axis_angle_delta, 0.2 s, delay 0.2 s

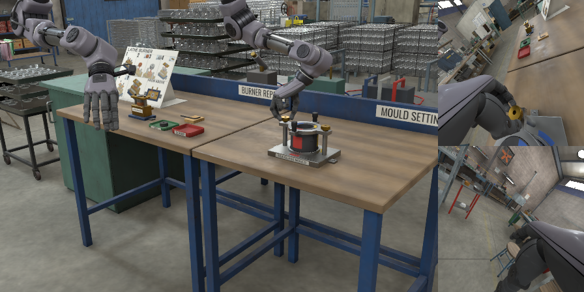R 282 -265 242, 26 -14 -95, 87 -40 30, 96, tips 15 -12 123, 26 105 124, 5 106 125, -16 106 122, -40 102 103. L 245 384 129, 0 0 -100, 74 67 0, 25, tips 16 -26 125, 22 -67 125, 5 -64 126, -12 -43 56, -28 -41 51. Base. Camera 1282 -689 552, -75 57 -33, 61 79 -4

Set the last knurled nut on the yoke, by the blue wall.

right position: 0.0 0.1 0.0
left position: -0.2 0.1 0.0; rotation: 0.00 0.00 1.00 49.2; gripper: 4.0; thumb: 0.0 0.6 0.0; index: 0.0 -0.6 0.0; middle: 0.0 -0.9 0.0; ring: 0.0 0.3 0.7; little: 0.1 0.3 0.6
base: 0.0 0.0 0.0
